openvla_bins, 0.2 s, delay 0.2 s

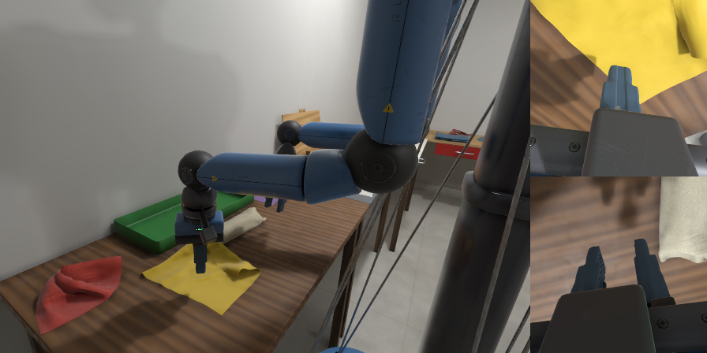R 29 88 849, -19 95 25, -84 -29 46, 32. L -142 195 610, -6 93 36, 98 -2 22, 0. Base. Camera 456, 4 -95 -32

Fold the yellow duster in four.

134 126 134 129 129 126 106 133 131 134 129 104 117 0 128 128 128
